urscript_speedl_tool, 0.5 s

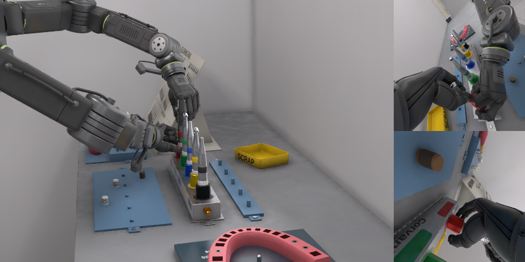R -53 459 1609, 86 41 29, -32 0 95, 40, tips 12 13 104, 20 66 105, 5 66 105, -8 33 55, -18 34 49. L -54 381 1611, 0 100 2, -50 -2 86, 7, tips 13 -29 104, 19 -49 106, 3 -48 105, -11 -42 102, -24 -43 92. Base. Camera 514, -1 25 97, 100 3 0

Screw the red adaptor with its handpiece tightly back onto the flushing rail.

speedl(in_tool([-0.001, 0.000, 0.002, -0.30, 0.00, -0.14]), a=5) # right
rq_move(163) # right
set_thumb([0.002, 0.010, 0.000]) # right
set_index([-0.001, -0.014, 0.000]) # right
set_middle([0.001, -0.012, 0.000]) # right
set_ring([0.000, 0.000, 0.000]) # right
set_little([0.002, -0.002, 0.000]) # right
speedl(in_tool([-0.001, -0.001, 0.001, 0.02, 0.00, 1.49]), a=5) # left
rq_move(255) # left
set_thumb([0.000, 0.000, 0.000]) # left
set_index([0.000, 0.000, 0.000]) # left
set_middle([0.000, 0.000, 0.000]) # left
set_ring([0.000, 0.000, 0.000]) # left
set_little([0.000, 0.000, 0.000]) # left
set_base([0.000, 0.000, 0.000])
